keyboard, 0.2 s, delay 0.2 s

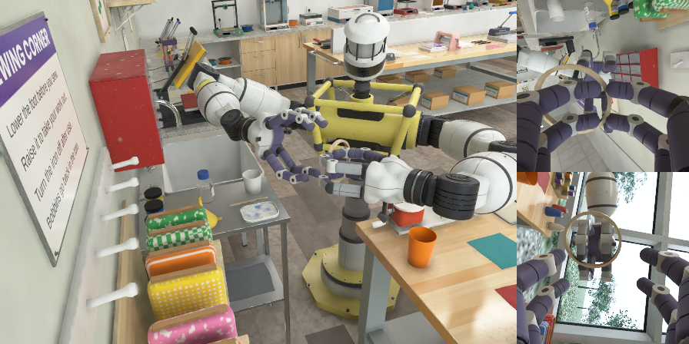R 122 492 982, 70 -2 -72, 12 -98 15, 126, tips 29 -76 235, 29 76 235, -29 76 235, -29 -76 235. L 158 511 922, -73 9 68, -68 -19 -71, 6, tips 30 17 210, 29 -15 211, -29 -17 211, -29 18 210. Camera 1768, -3 49 87, 100 6 0

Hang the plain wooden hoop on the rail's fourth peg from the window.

R> d1 f2 w3 L> a3 r2 w1 x6
